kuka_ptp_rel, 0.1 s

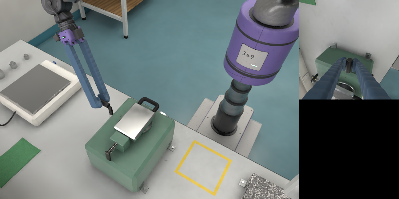R joints 48 67 61 -145 -74 19, 732 -448 174, 24 57 -79, -96 -1 -30, 21. Torso joints 330. Camera 1186 84 1005, -54 -34 -78, -55 84 1

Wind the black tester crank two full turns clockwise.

PTP_REL {A1 -0.45, A2 0.78, A3 -1.77, A4 0.02, A5 -0.59, A6 0.90}
GRIP(18.6)
